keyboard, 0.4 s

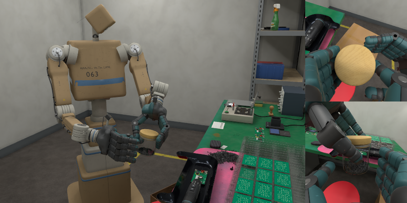R -78 499 1076, 97 16 -17, -16 -9 -98, 110, tips 0 -69 180, 43 67 184, 14 67 184, -14 67 184, -43 67 184. L -21 466 1079, -22 70 -68, -98 -17 14, 76, tips 0 51 180, 43 -50 183, 14 -50 183, -14 -50 183, -43 -50 183. Camera 623, 0 26 96, 100 0 0

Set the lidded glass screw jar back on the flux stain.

R> a75 r13 w13 z8 L> d29 r9 w33 i1 q4 x15
